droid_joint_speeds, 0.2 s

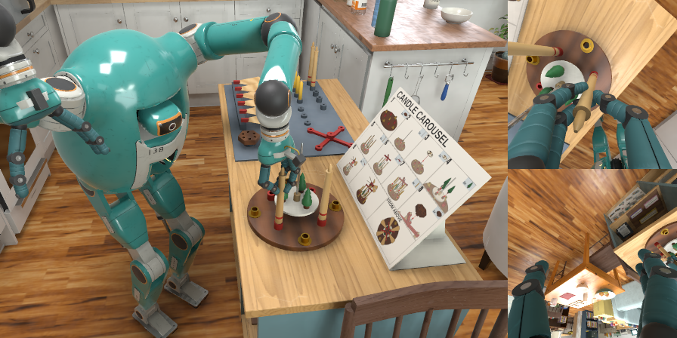R joints 97 127 -39 124 121 -93 -57, 334 -387 339, 34 0 -94, 0 100 0, 126, tips 0 -75 146, 12 74 147, -12 74 147. L joints 128 30 -94 72 -72 82 -42, 544 -23 149, 7 6 -100, -30 -95 -8, 0, tips 0 7 144, 12 -14 146, -12 -1 145. Torso joints 427. Base. Camera 901 -633 728, -46 66 -60, 82 58 1

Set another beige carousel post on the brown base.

[0.00, -0.01, 0.00, 0.00, 0.00, 0.00, 0.00, 0.00, 0.000, 0.000, 0.000, 0.000, 0.000, 0.000, 0.000, 0.000, 0.000, 0.00, -0.02, -0.02, 0.01, -0.02, -0.02, 0.03, 1.00, 0.000, 0.000, 0.000, 0.000, 0.000, 0.000, 0.000, 0.000, 0.000, 0.000, 0.000, 0.000, 0.00]
